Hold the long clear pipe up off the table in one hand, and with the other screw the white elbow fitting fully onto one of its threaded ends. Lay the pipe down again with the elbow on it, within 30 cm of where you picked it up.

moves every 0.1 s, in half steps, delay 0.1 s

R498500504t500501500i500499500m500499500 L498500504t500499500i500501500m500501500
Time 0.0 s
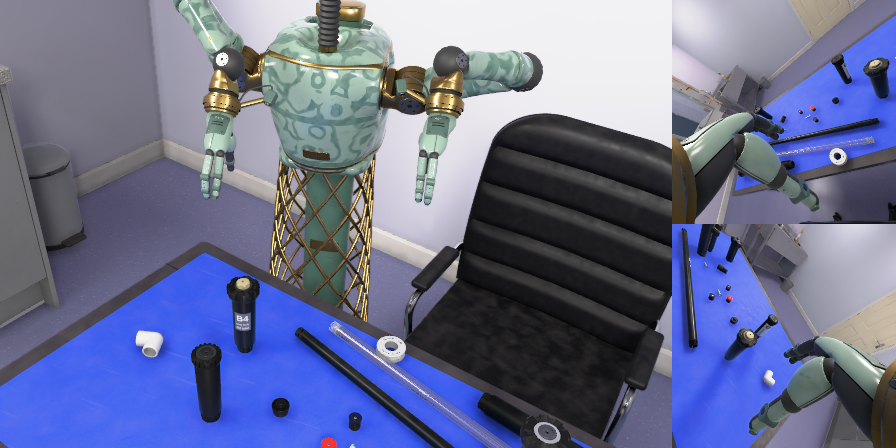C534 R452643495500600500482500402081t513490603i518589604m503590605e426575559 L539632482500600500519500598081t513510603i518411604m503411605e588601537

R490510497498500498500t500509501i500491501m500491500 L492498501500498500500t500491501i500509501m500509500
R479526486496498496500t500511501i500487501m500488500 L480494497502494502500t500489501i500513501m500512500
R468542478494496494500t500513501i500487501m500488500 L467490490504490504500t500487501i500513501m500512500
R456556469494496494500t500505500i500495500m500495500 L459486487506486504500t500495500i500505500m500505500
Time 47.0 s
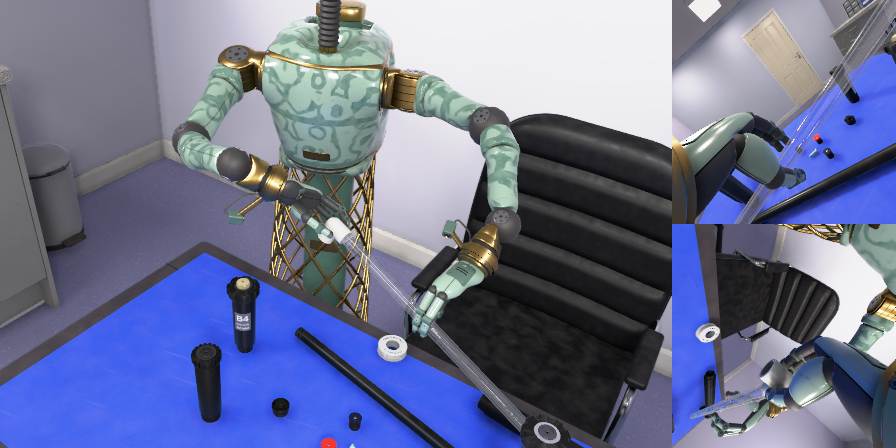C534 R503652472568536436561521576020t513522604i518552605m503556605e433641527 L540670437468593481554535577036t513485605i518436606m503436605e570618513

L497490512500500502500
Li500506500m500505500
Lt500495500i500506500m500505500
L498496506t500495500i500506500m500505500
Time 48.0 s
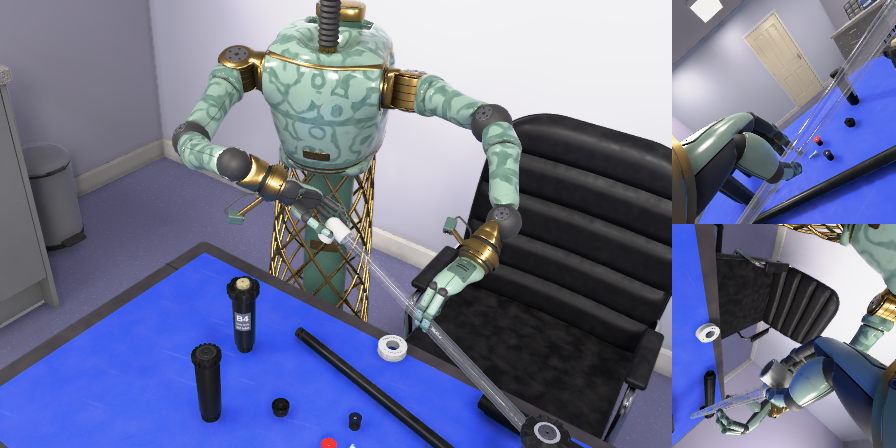C534 R503652472568536436561521576019t513522604i518552605m503556605e433641527 L540669438467592481554535577016t513475604i518447606m504446605e571617514

L498498506i498526487
Rt500514497i500492498
Rt502523493i499487495m501492497 L500494506498498498500m501513495
R498500504498500498500t502527490i499484493m501490496 L500492506
R498502506496500496500t503528489i499483493m501489496 L500490504498500498500
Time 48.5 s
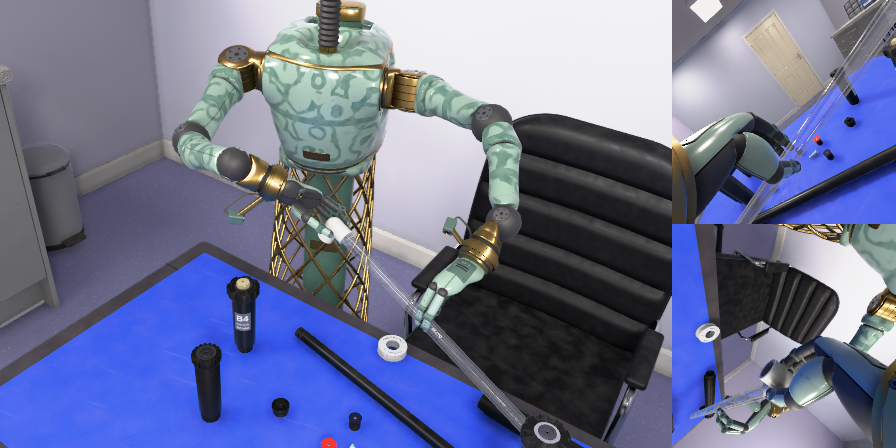C534 R503652472568536436561521576019t512522604i518551605m503556605e433641527 L540669437467592481554535577014t513474604i518447605m503446605e572617514

R498502506500502494500 L500490504496500496500
R500500506513508483500 L500490504
R499500508526514472500 L500490506498500498500t505465481i498525488m500514494
R499500508535518464500e499528512 Lt504482490i498519490m500505498
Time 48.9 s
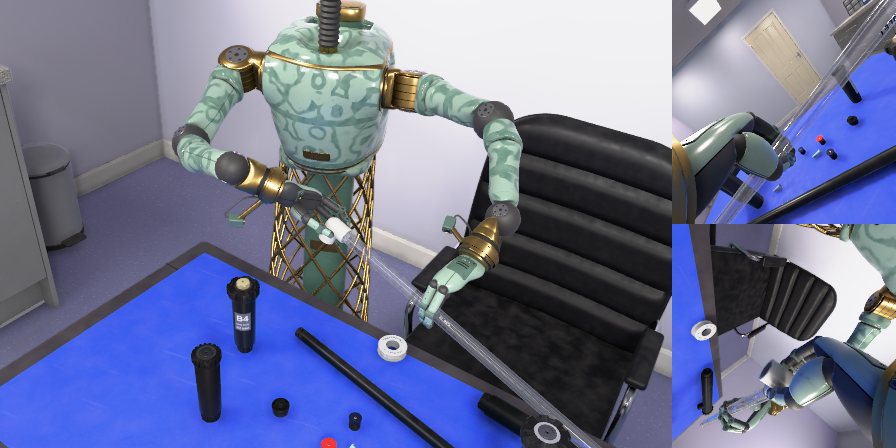C534 R503652472568534435564514575018t512523604i517551605m504556605e432643528 L541668437469593479554535576000t513459599i518456602m504455602e572616514

R500500506539518465500t504529488i500482492m500488496e499524512 Lt505483491i498520489m500505498
R500500506526512478500t505532486i500480491m500487496 Lt505482490i498521488m500506498
Rt506535483i499478489m500486495 Lt505480489i498520489
R498498504500502498500t507537481i499477488 Li498520489
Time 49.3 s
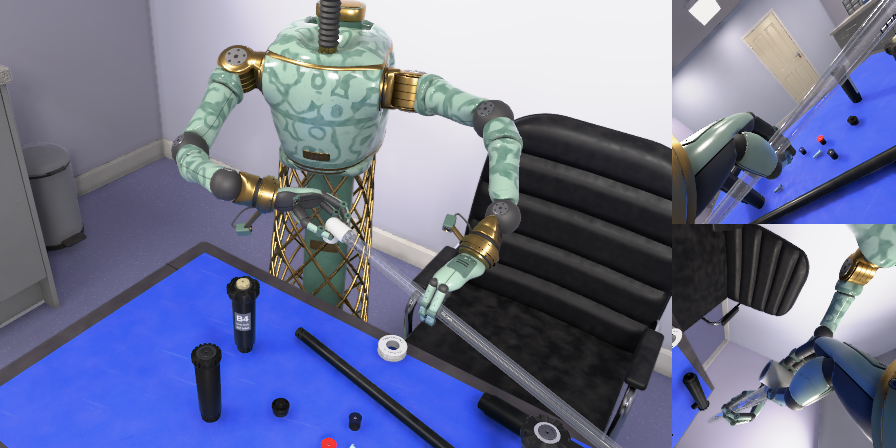C534 R503652473569533436572481567018t511523604i517551605m504556604e431649531 L541667437470593479554535576000t512459599i518457603m503457602e572615514

Lt506479488i498521488
R498500504 Li498522488m501505498
R498500504502502500500 Li498522487
R498500506513508491500 Lt506478487m501506497
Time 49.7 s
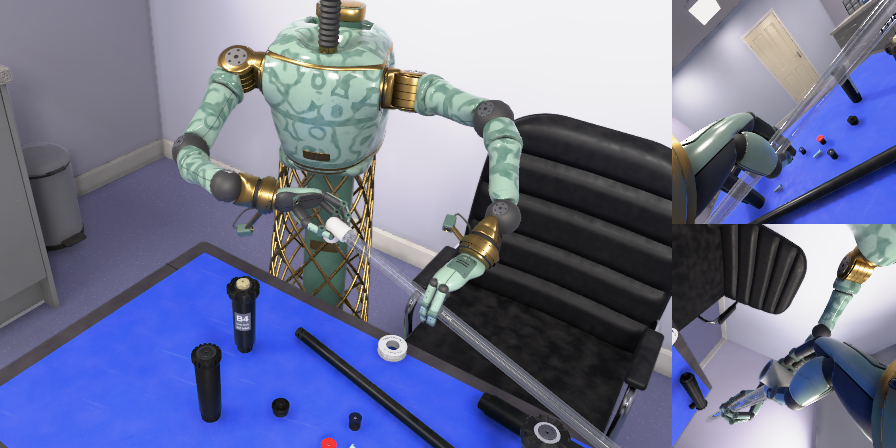C534 R503652473569532436571480567017t512523604i519551605m505556604e431649532 L541668437470593479554535576000t512460600i518457604m503458602e572615514

R500500506524514480500 Li498523486
R500498506532518470500
R500498506539520467500
R500498504538520469500
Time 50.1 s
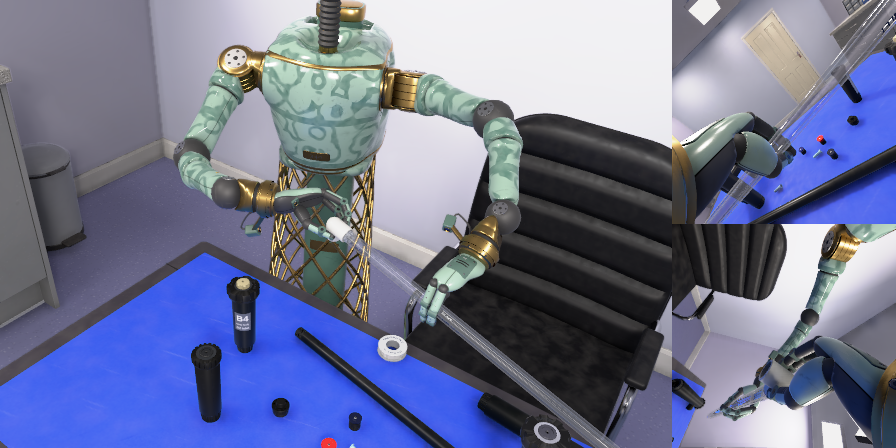C534 R504652473569532435571455554017t512523604i519551605m505556604e431653534 L541668437470593479554535576000t512460600i518457603m503459602e572615514

R500498504532518472500
R498498504526514478500
R498500504519510485500
Rt507537480i498477488
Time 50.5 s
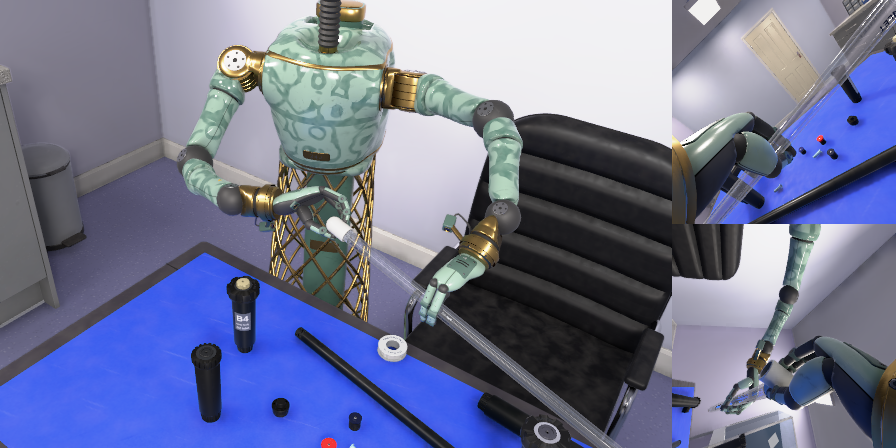C534 R504651473569532436564432535018t512523604i519551605m505556604e432659538 L541668437470593479554535576000t512460600i518458603m503459602e572615514

Li498523486
hold
hold
R498500504513508491500
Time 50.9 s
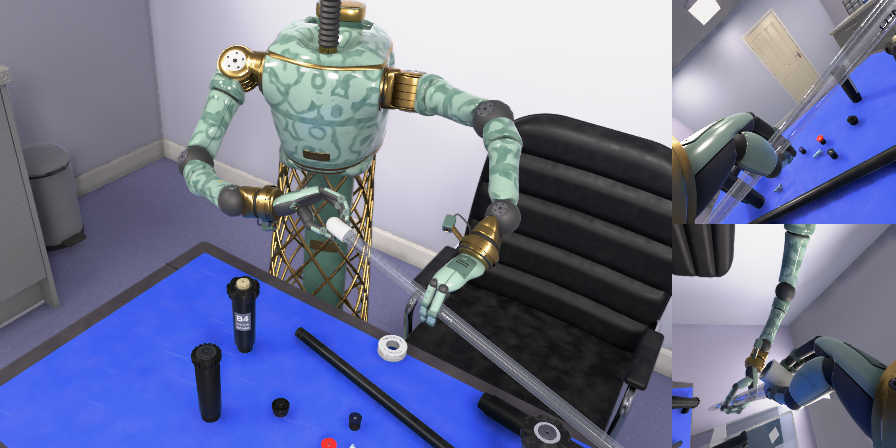C534 R504651473569532436563430533018t512523604i517551605m504556604e432660539 L541668437470593479554535576000t512460600i518458603m503459602e572615514

R500498504525514482500
R500498504530516476500
R498498504530514476500 Lt507477487m501506497
R498500502525512482500
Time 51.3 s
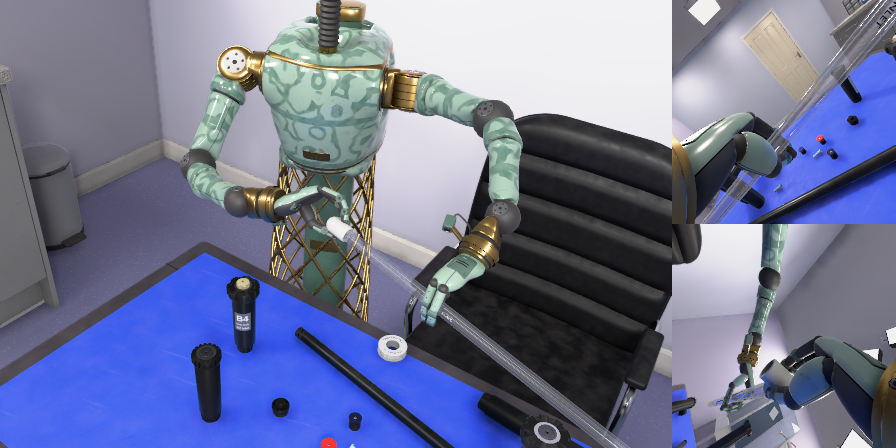C534 R505651474569532435553417516018t513523604i517551605m504556604e432663542 L541668437470593479554535576000t511459600i517460603m503459602e572615514

R498500502519510487500
Lt508477486m501507496
R500502504506502500500 Li498521486
hold
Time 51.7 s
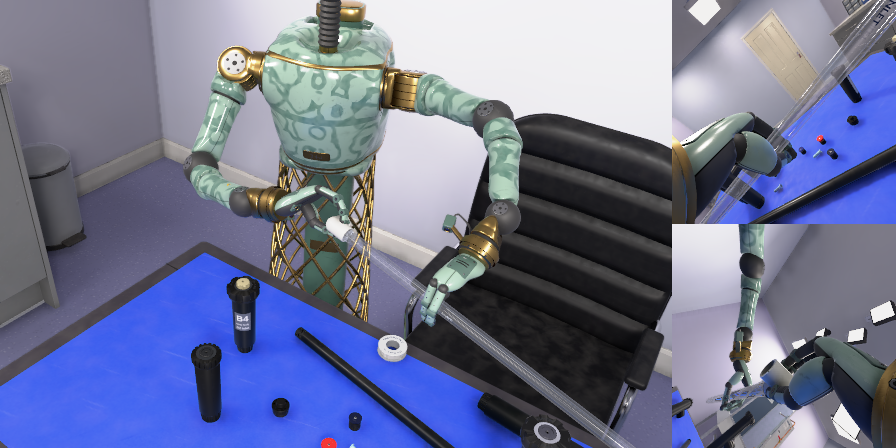C534 R504650473569532435546411505018t513523604i517551605m504556604e433665544 L541668437470593479554535576000t511459601i517461603m504458603e572615514

R498502504502502502500
hold
hold
R500502502515506493500
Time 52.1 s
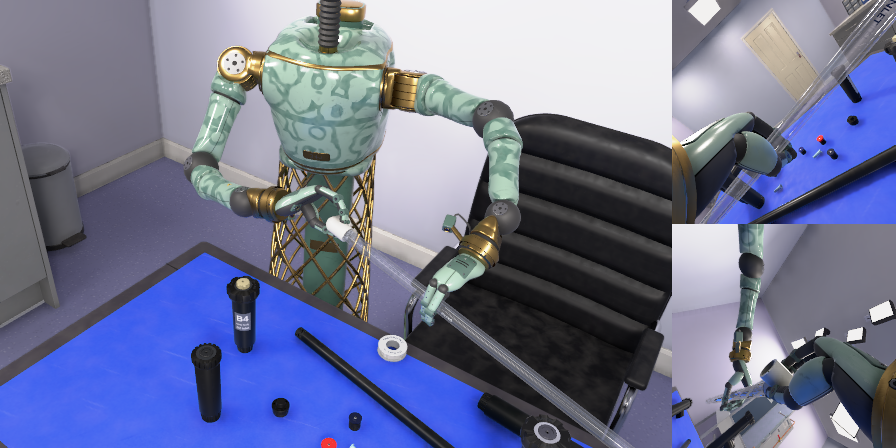C534 R504650474569532435545411505017t513523604i517551605m504556604e433666544 L541668437470593479554535576000t512459601i518461603m505458603e572615514

R500500502525510482500
R500500502530514478500
R500500504530514478500
R500500504525512482500
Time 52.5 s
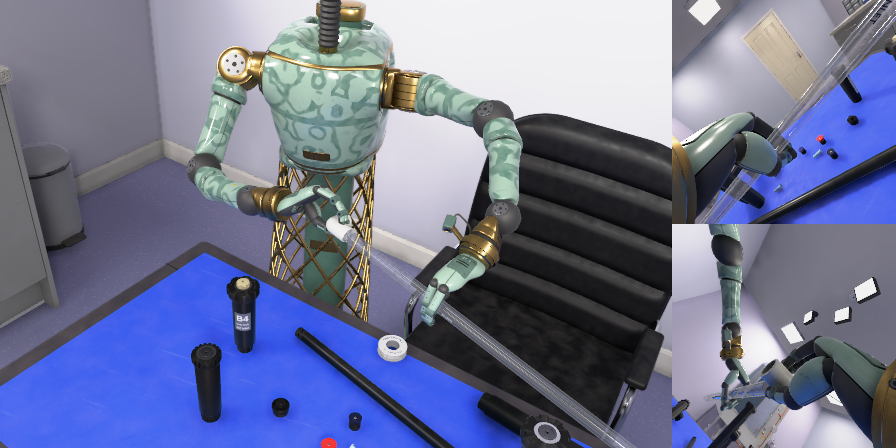C534 R505650473569532435531406487017t514523604i517551605m504555604e434668546 L541668437470593479554535576000t512459601i518461603m505458603e572615514

R498500502519508487500
R498502502513504493500
Li498521486
hold
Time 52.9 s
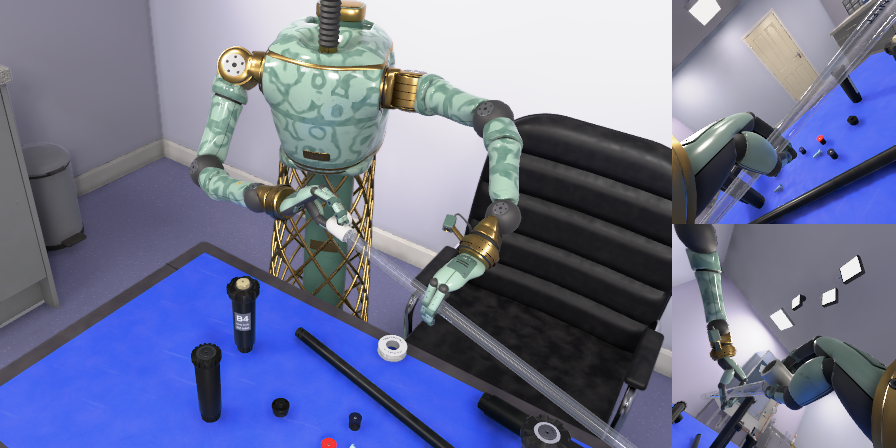C534 R505650473569532435521405475017t514523604i517551605m504555604e435669548 L541668437470593479554535576000t512459601i518461603m505458603e572615514

hold
R500500504510504495500
R500500504519508487500t504537481m500487496
R500500504521508484500
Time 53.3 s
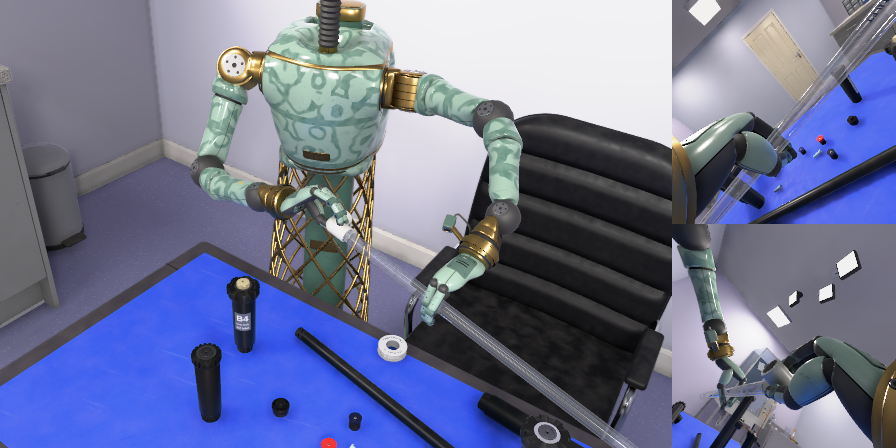C534 R505650473568532435517406471017t514524604i517551605m504555604e436670549 L541668437470593479554535576000t512459601i518461603m505458603e572615514

R500500504523508484500
R500500502519506487500 Lt508477486
R498500502513504491500e497492490
R498500504508502495500 Li498521486
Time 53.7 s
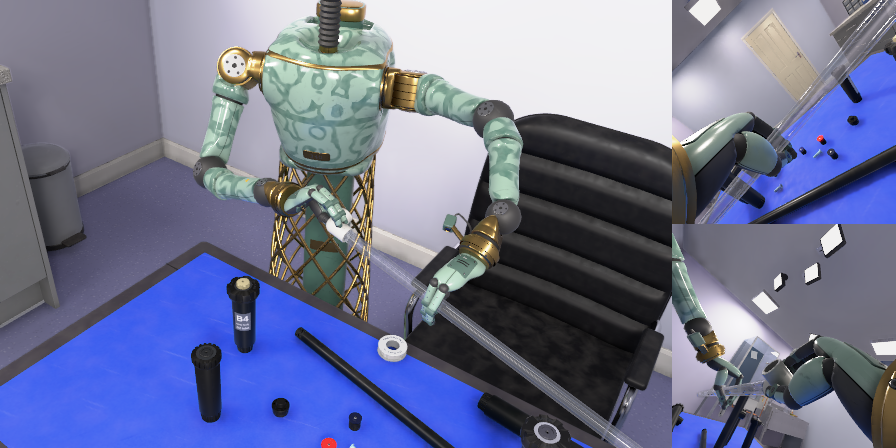C534 R505649473569533435504409458017t514524604i517551605m503555604e437671550 L541667437470593479554535576000t512459601i518461603m505458603e572615514

hold
hold
R500500504510504495500
R500500502517508487500
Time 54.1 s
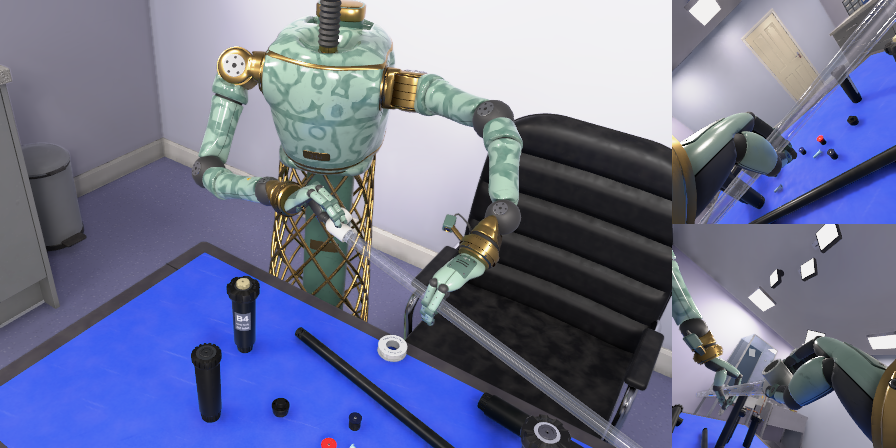C534 R505649473568533435500411455017t514524604i517551605m503555605e436670549 L541668437470593479554535576000t512459601i518461603m505458603e572615514

R500500502521508484500e499490486
R498500502521508484500t503536481
R498500502517506485500t502534483i500478489m501488496 Li498522485
R498500504513504489500t501527489i500483493m501491498e503494490
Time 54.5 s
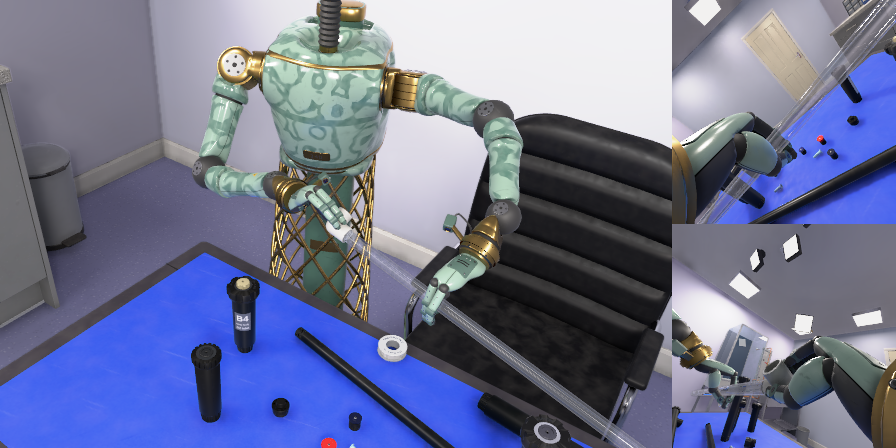C534 R505649473568533435486419444016t514524604i517551605m503555605e437670548 L541667437470593479554535576000t512459601i518461603m505458603e572615514

R498498504508502495500t501527489
Rm501491497
Rt501527489
hold
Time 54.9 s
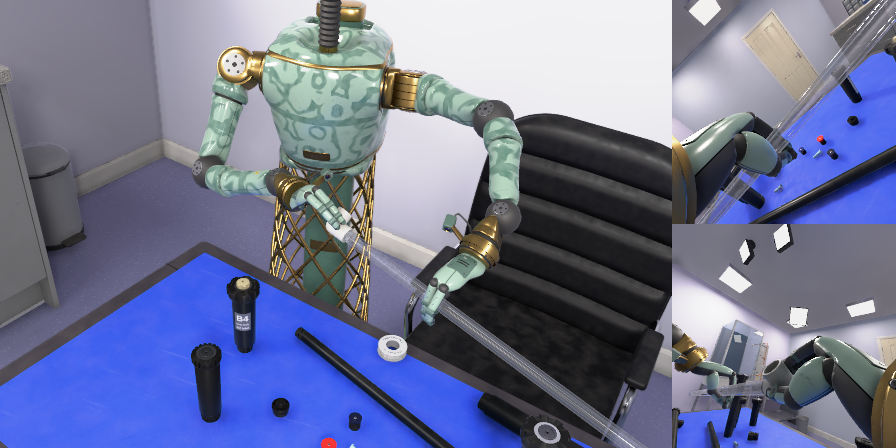C534 R505649473569533435482422440017t513523604i516551605m503555605e437669548 L541667437470593479554535576000t512459601i517462603m505458603e572615514

Lt504494499i499510494m499506494
Lt506487493i500501498m499513490
Lt506486492m500516488
Li500504497m501515487
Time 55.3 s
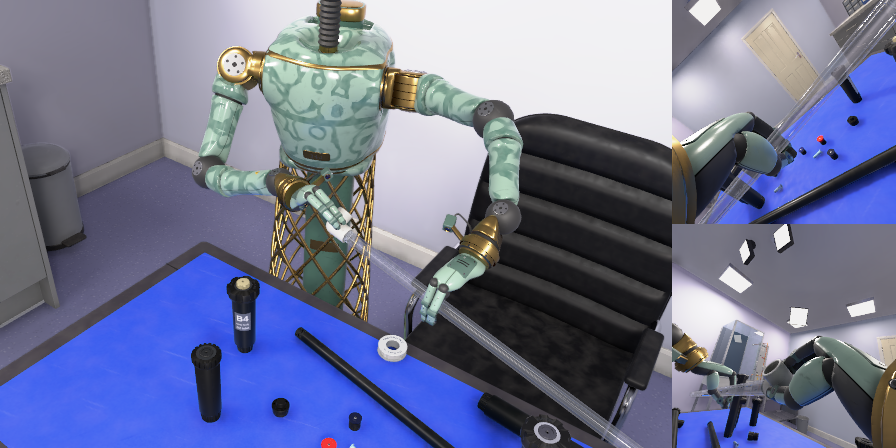C534 R505649473569533435482422440017t513524604i516551605m503555605e437669548 L541667437470593479554535576000t512461602i518458604m504460601e572615514

Lt505486493i499505497m500515487
Li499505497m500513485
Lm500512485
Lm500512485
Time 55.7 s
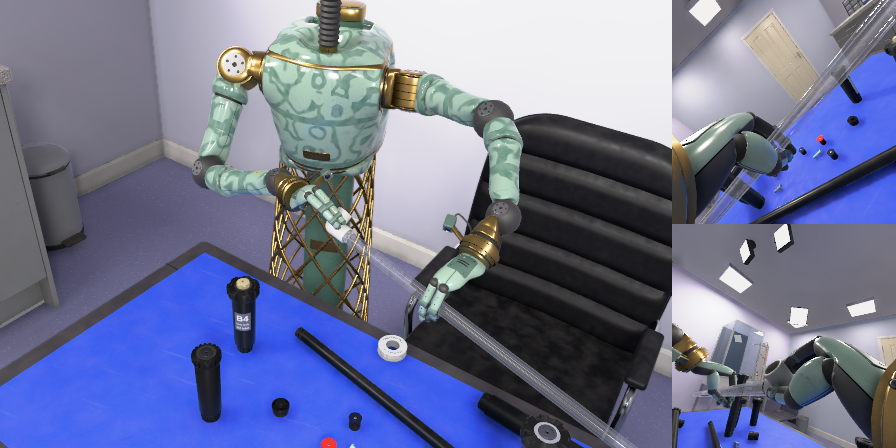C534 R505649473569533435482422440017t512524604i516551605m504555605e437669548 L541667437470593479554535576000t513458600i519455604m504470592e572615514

Lm500511485
Lm501511485
Lm501511484
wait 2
R500502504487496513500 L498498504
R500502506472494526500 L496500504m501510485
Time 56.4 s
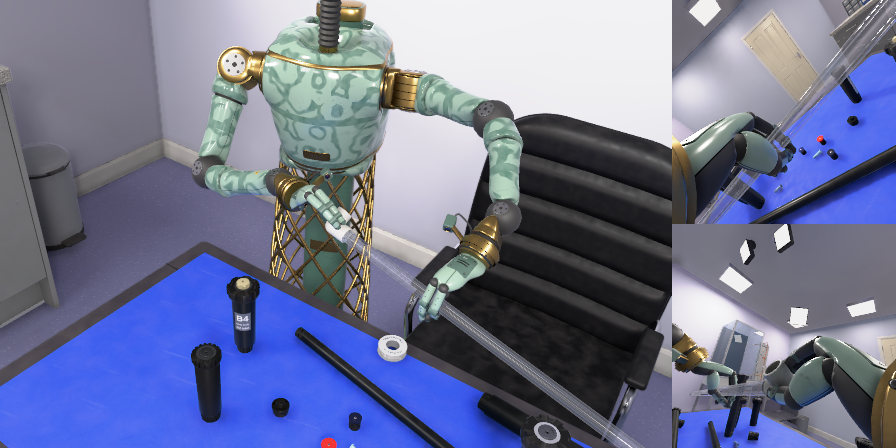C534 R505649473569533435483421441017t512524604i516551605m504555605e437669548 L541667437470593479555535576000t514457600i519454604m505473589e572616514

R500502506457490537500 L494502504500502500500
R502502506444486548500 L494504504502502502500
R503506508435482561500t502528488i501481492m500489496e543522519 L494504504i498507497m501509486
R501514508428482573500t503531486i501479491m500488496e530506500 L492506503502502502500m501507488
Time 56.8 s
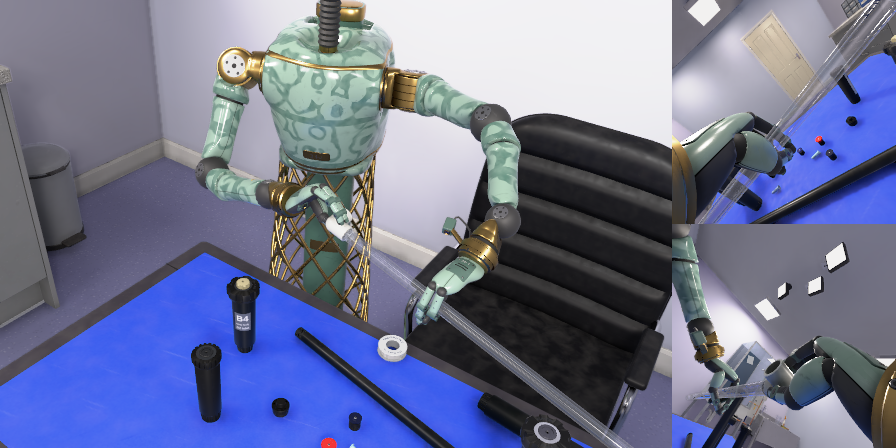C534 R505649473564530429515405473017t512524604i516551605m504555605e438671550 L540669437468593480555535576000t514457600i519454604m505477583e571617513

R499512508424480575500t504534483i498478489m500486494e492480469 L492506503502502504500m501506489
R496506506422476573500t505536481m500485493e460454447 L492510503502502502500
R492506503422476573500t506535482i500478489e448438440 L490508501502502502500
R492506501424478573500m501484493e462436445 L490506503502504502500
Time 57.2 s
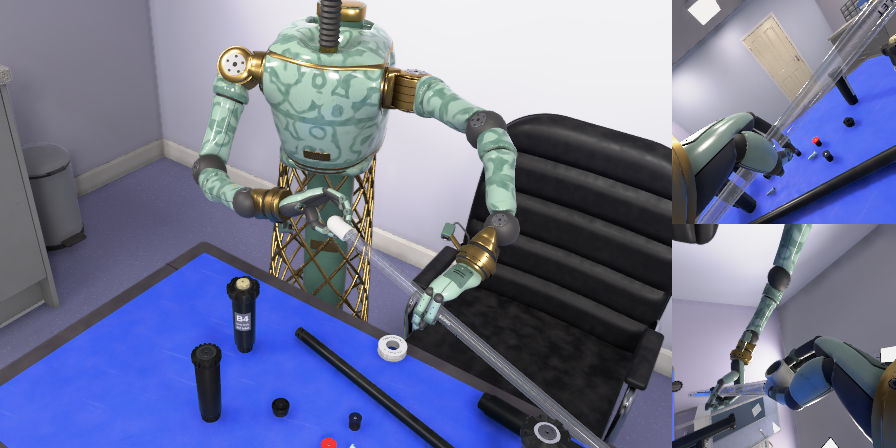C534 R505651474561522424564430531015t511525603i518549605m503557606e437668546 L538671436466592481555536575000t514457600i519454604m505478580e569620512

R494504502431480567500 L494506506502502502500
R494502502442482558500 L495504508502502502500
R496502502457486543500 L497502508
R496500504470490530500t504529487i500482492m501486495 L495500508
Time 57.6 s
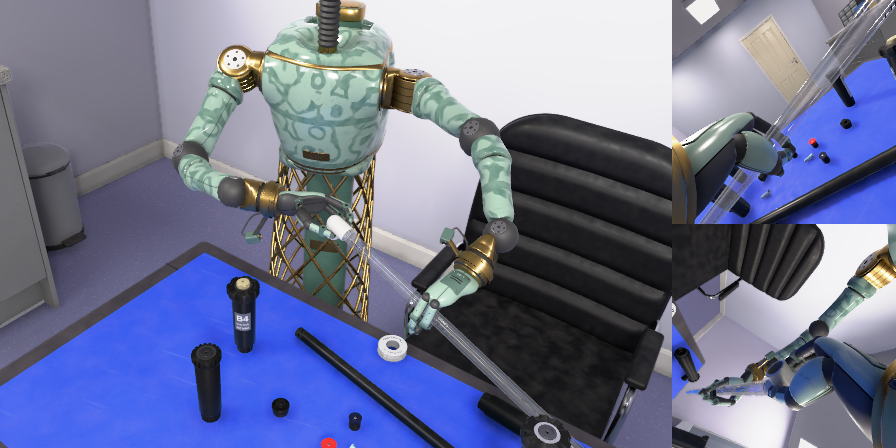C534 R504652473563514424577489562015t511525603i517550605m503556605e430656537 L537673435464592483556536575000t514456600i519453604m505479579e566623510

R496500504483494517500t503524490i500485494m501488496 L495498508
hold
Rt504525490
hold
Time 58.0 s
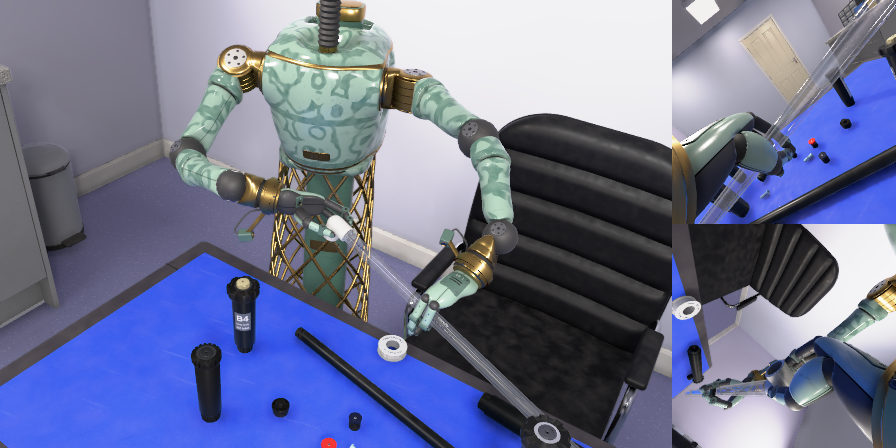C534 R504653473565513425575504566016t512525604i517550605m504557605e429653535 L537673435464592484556535575000t514456600i519453604m505479579e566623510

R500498504498500502500 Lt500508503i500494502m500496508
R498498504489496509500 Lt499527505i501485502m498469523
R496500502478492520500 Lt499530504i500482501m498462522
R494500500465486534500 Li499487500m498465516
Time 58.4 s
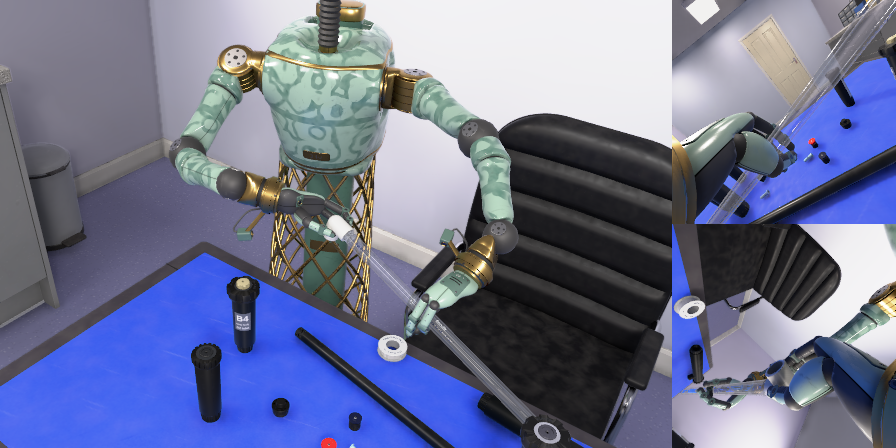C534 R504653473566512426573511567016t512525604i517550605m504556606e429652535 L537673435464592484556536575003t515470603i519444606m504464595e566623510

R494498500455482543500 Lm500475506
R494494498444478552500t503528488i500483492m500487495 Lm500489503
R492494497437474560500t503532485i499480491m500486494 Lt500500501i499500500m500497501
R492494497433472563500t503535482i498479489m500484493
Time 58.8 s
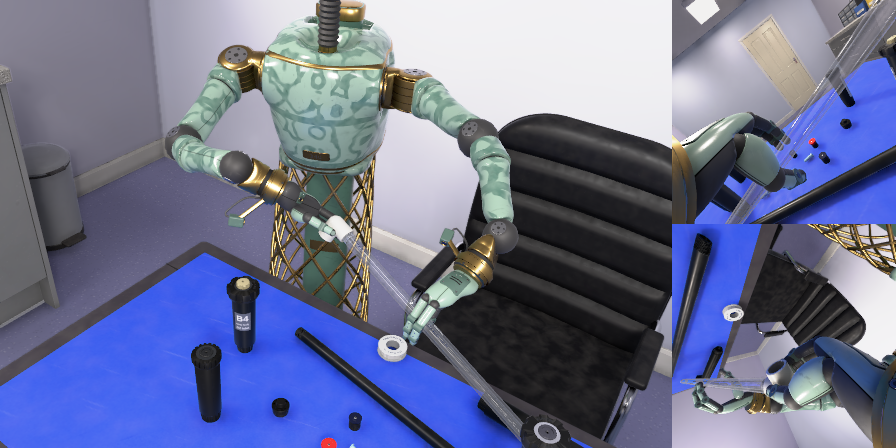C534 R503652472573511432550559564015t514525604i521548604m505556605e429644530 L537673435464592484556535575040t513487604i518435606m503433606e566623510

R494492498433472563500i495482491 Lt500499500
R496490498433474563500 L499494510498500500500
R498488498433474561500i499481490 L501488510498498498500
R500488500440476556500 L503482510496498496500
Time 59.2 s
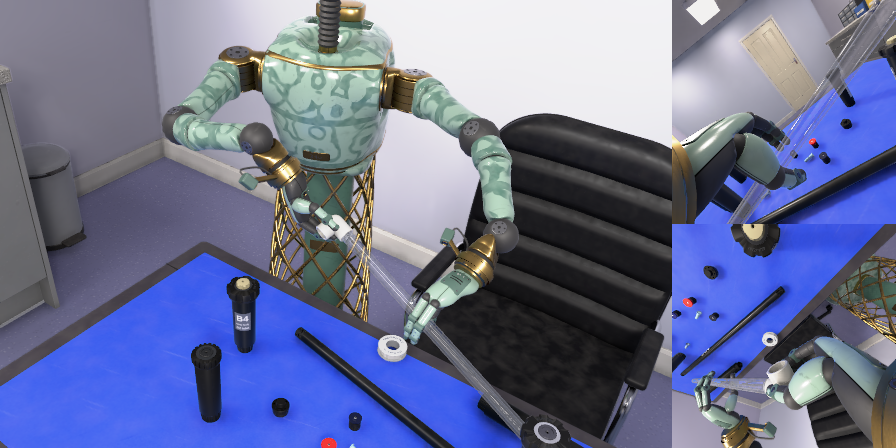C534 R502651471580518442499596528014t514525604i518548604m505555605e429632527 L537673435464592483556536574038t513486604i517435606m503435606e566623510

R500490504448480546500e513476493 L507478511494498494500
R498492504461484535500e510488495 L507474513494498494500e504476502
R498494504472490524500 L509472513494496494500e506474504
R498498504485494511500 L507474511494496494500
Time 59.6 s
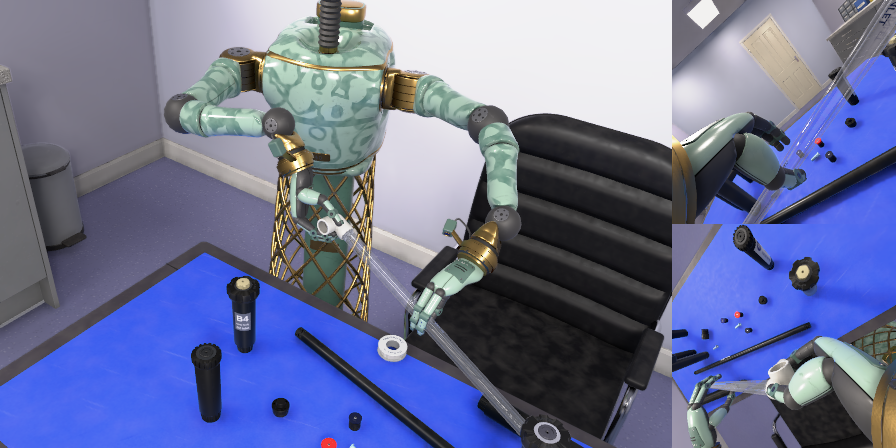C534 R503649470580526446465593492013t514526603i516549604m505555605e431626525 L539668436468592479556536574038t513486604i517435606m503435606e569617512

L505478510494498494500
R500498502498500498500 L503486508
R500498504
hold
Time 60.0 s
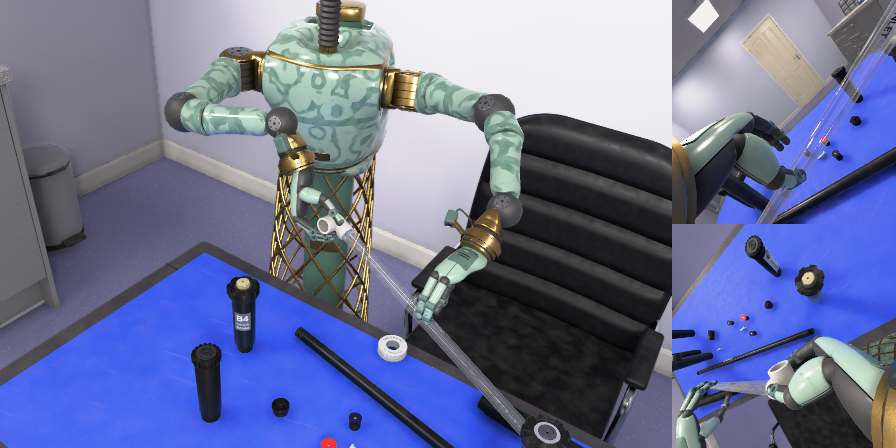C534 R503649470580526447462592488013t514526603i516549604m505555605e431625525 L541664437472593476557536574038t513486604i517435606m503435606e572613515

hold
L495506514508502505500
L495514520513502511500
L493518514509500509500
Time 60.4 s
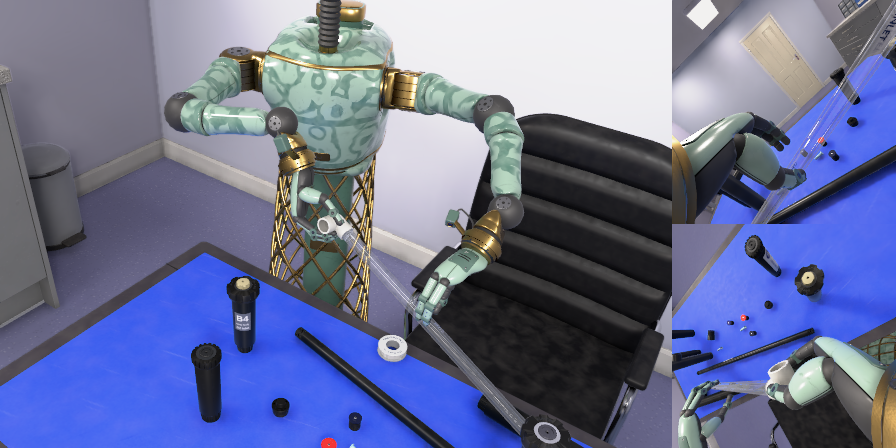C534 R503649470580526447462592488013t514526603i516549604m505555605e431625525 L541666438469593480556535575038t513486604i517435606m503435606e572613514

Rt502533483i501480490 L494516506
L494510506
hold
hold
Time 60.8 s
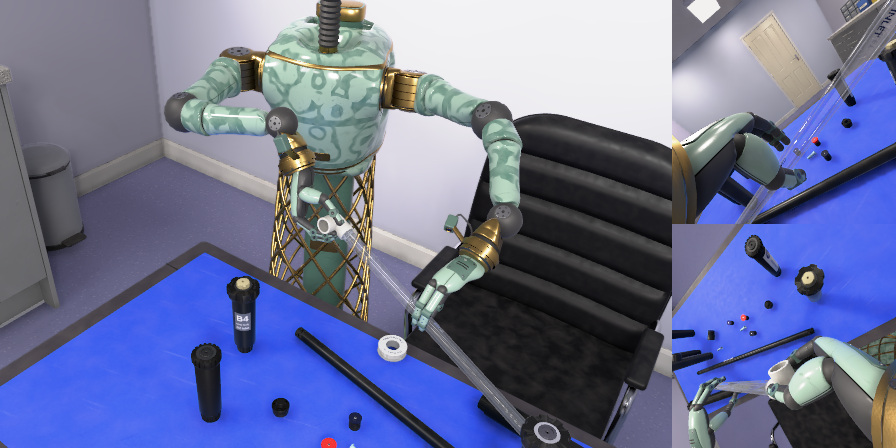C534 R503649470580526447462592488013t514526603i516548604m505555605e431625525 L540669439467593482555534576038t513486604i517435606m503435606e571616514

hold
Lt500496500i500506499m500506499
L500498506
Lt500496500i500506500m500506500
Lt500496500i500504500m500505500
Li500504500m500505500
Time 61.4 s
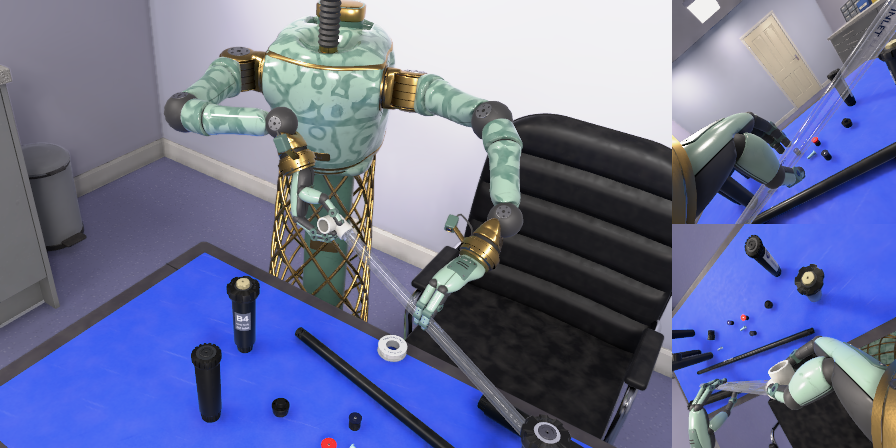C534 R503649470580526447462592488013t514526603i516548604m505555605e431625525 L540669439467593482555534576029t513482604i517441605m503440605e571616514

Lt500496500i500505500m500505500
Lt499496500m500505500
Lt499496500m500499500
Rt501532484i500481491m499484493 Lt500496500i500499500m500499500
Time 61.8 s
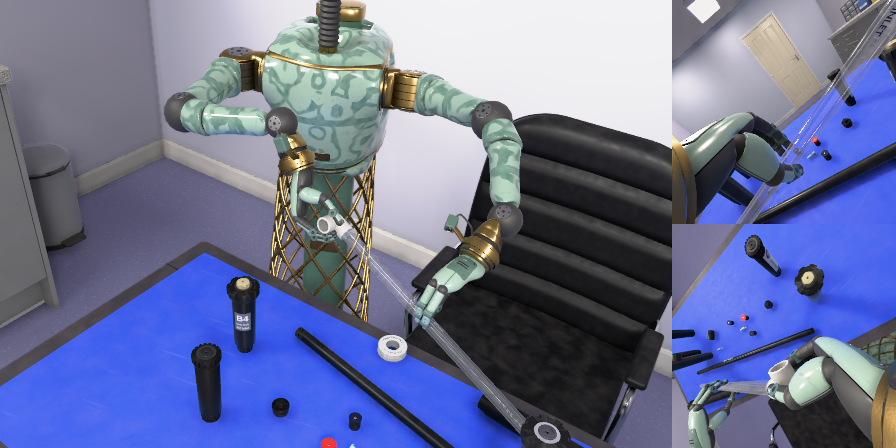C534 R503649470580526447462592488013t514526603i516548604m505555605e431625525 L540669439467593482555534576020t513478604i517445605m503446605e571616514

Li500503499m500502499
Lt501490497i500509497m501506498
Lt502482494i500514495m501508497
R498500504500500500500t501525489i499487494m500487495 Lt502480492i500514495m500508497
Rt500509498i500495499m500495499 Lt502480493
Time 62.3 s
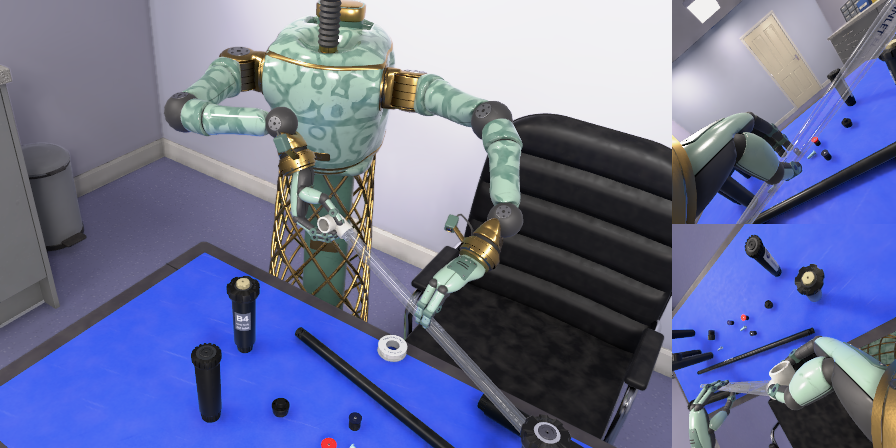C534 R503649470580526447462592488012t513526603i517547604m504556605e431625525 L540669439467593482555534576016t513476604i518447605m504447605e571616514

Rt500499500i501501500m500501500
R496498506t500498500i501502500m500502500
Rt500498500i500503500m500503500 Lm501507498
Rt500497500i500503500m500504500
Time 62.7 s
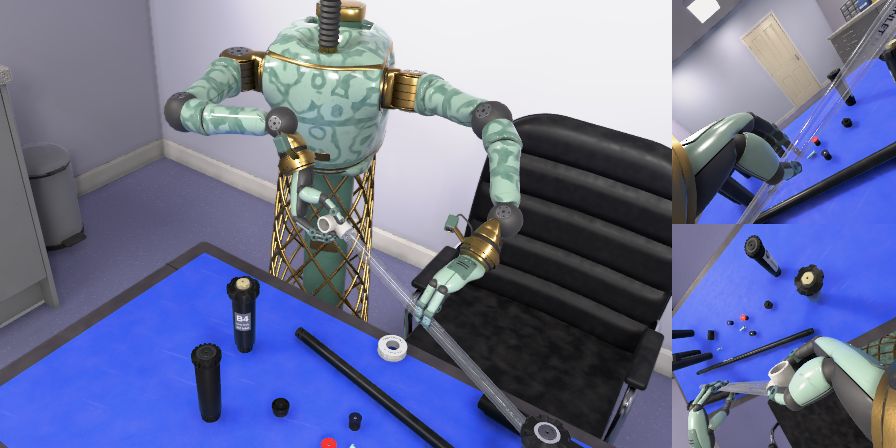C534 R502649471580526447462592488017t513524604i517550604m503557605e431625525 L540669439467593482555534576016t513476604i518448605m503447605e571616514

Rt500489501i500514501m500511500
R495498510508510501500t500490501i500516501m500508500
R497496514514520501500i500511501m500504500
R499494516516522503500
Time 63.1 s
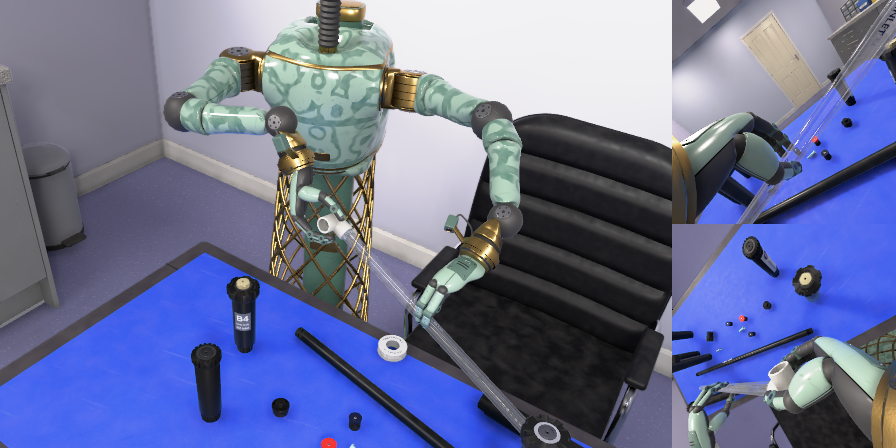C534 R502649471579528445462592491035t513516604i517562605m503566605e431624525 L540669439467593482555534576016t513476604i518448605m504447605e571616514

R497496516518522503500m500499500
R497496514514518501500
R497498510510514501500
R498498506
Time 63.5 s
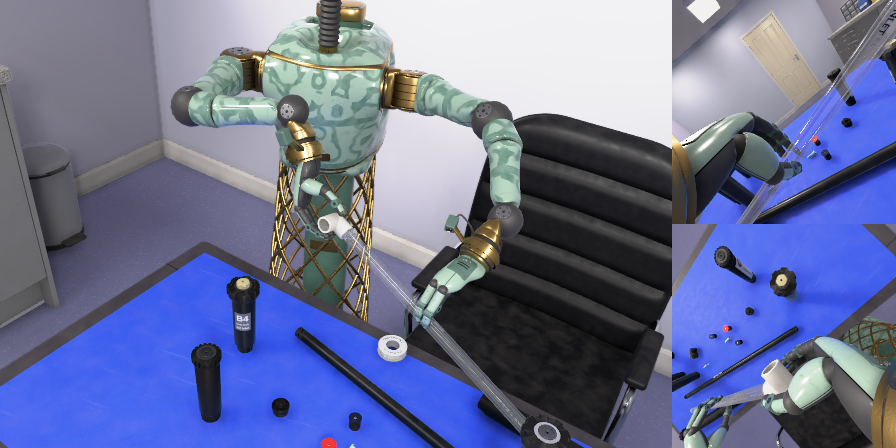C534 R502648473569536437460591509040t512513604i517566606m503566605e435621524 L540669439467593482555534576016t513476604i518448605m504447605e571616514

hold
hold
R500502506498500502500t500505500i500494500m500495500
R502502506496500504500
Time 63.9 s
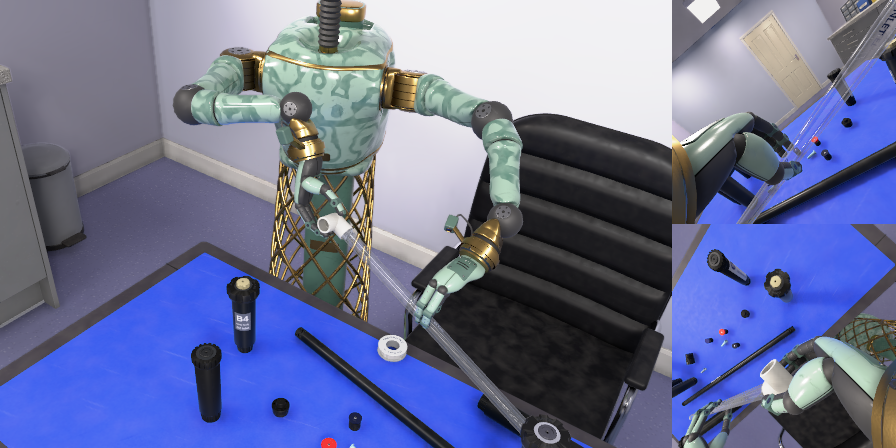C534 R501648473567538436460591512040t512513604i517566606m503566605e436620524 L540669439467593482555534576016t513476604i518448605m504447605e571616514

Rt500505500i500494500m500495500
Rt500505500i500494500m500495500
R498500504t500504500i500494500m500495500
Rt500504500i500493500m500495500
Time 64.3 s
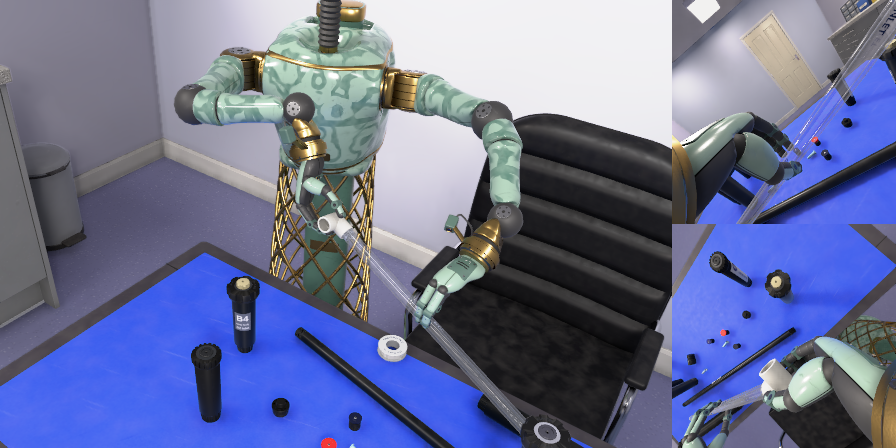C534 R502649474566538435458590510028t513518605i517559606m503560605e436620524 L540669439467593482555534576016t513476604i518448605m504447605e571616514

Rt500505500i500499500m500495500
Rt500503500i500496499m500499500
Rt501511497i500492497m500498498
Rt502517495i500487496m500495498
Rt502521492i500484494m500493497 L498498506498500500500t502478492i499513496m500508497
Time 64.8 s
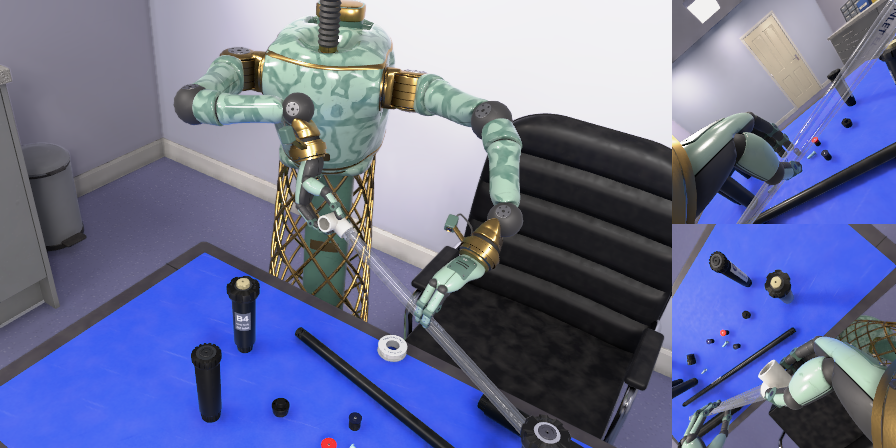C534 R502649474566538435459590510022t513522605i517555606m503557605e436620524 L540669439467593482555534576016t513476604i518448605m504447605e571616514

R498500504498500498500t502522492i499483494m501492497 L500496506t502477491i498514495
Rt502523492i499482494m501491497 L500494506498500498500
R496500506496500498500 L500492504496500496500
R496502506498500494500 L500488504i500514495
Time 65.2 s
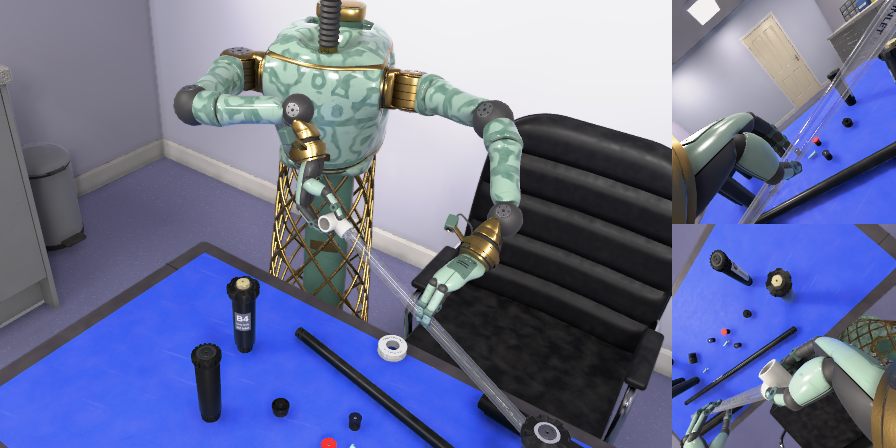C534 R502649473566536435460591509020t513522604i518553605m504556605e436620524 L540668439468593481556535575015t513476604i517448605m503448605e572615514

R496502506509506485500 L500488504496500498500
R496502506524514472500 L500490504
R496506506539520459500
R496506506548524451500
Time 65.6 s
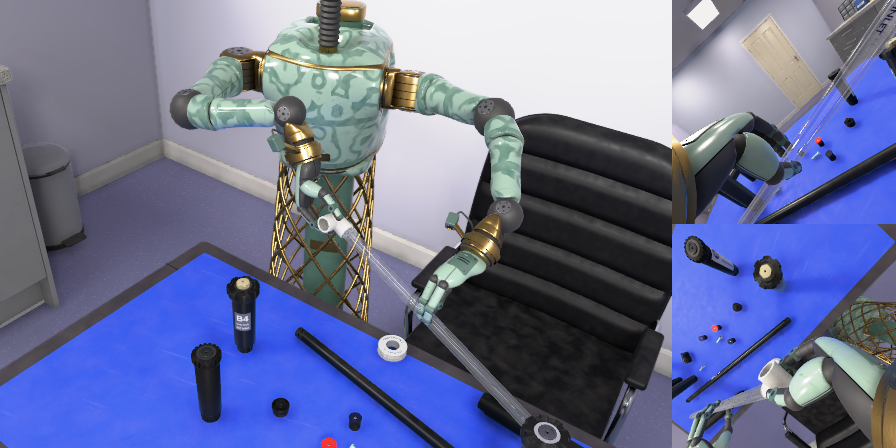C534 R502649474567533434476594523020t511522604i519553605m504556605e434623524 L541667438469593479557536574015t513475604i517447605m503447606e572614514

R496504506545522457500
R498502506534516468500t507524491i498486494
R497500508517510481500 Lt503479492i499516494m501510495
Rt510525492
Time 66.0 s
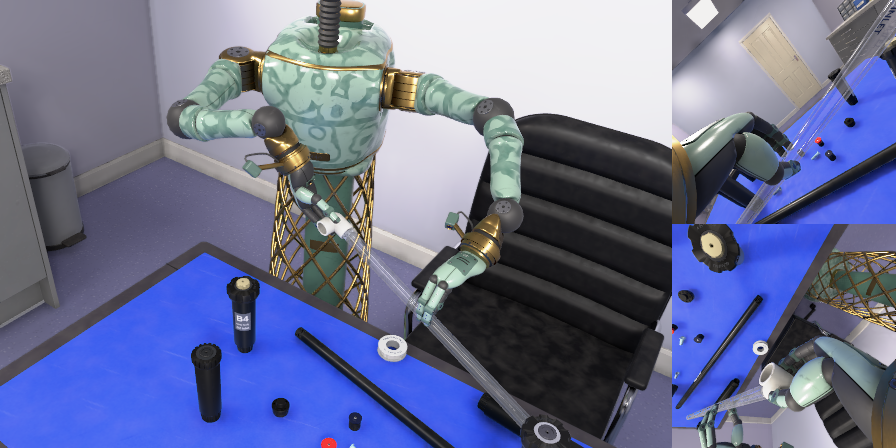C534 R502650474568533434507586551020t508522604i518551605m504557605e432628525 L541667438469593480557535574015t512474604i518446606m503446606e572614514

hold
Lt502478492i500516494m500508497
Rt501523491i500483494 L496502506500500498500t501492497i500508497m499502500
R498498500496498506500 L493506508502500500500t500501501i500502499m499496502
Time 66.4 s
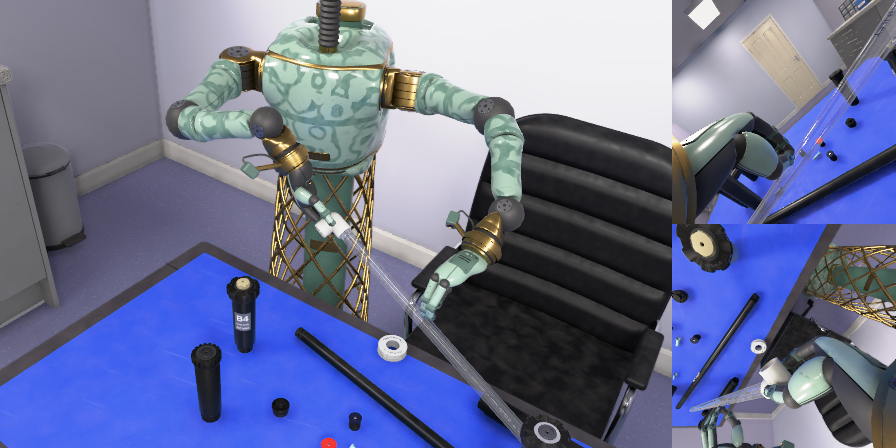C534 R501650474567533434509585551019t516523604i517554605m504556605e431629525 L541666438469593479556536574000t514461599i517454603m504456602e572614514

R500496500491494511500 L493510510t499513504i501493501m500489503
R500496502489494515500 L493512510504502502500t499521505i501486502m500485503
R500496502489494515500t499521492 L491516507t500523505i501487502m500487502
R500496502493494512500 L492512505504502502500t501520503i500491501
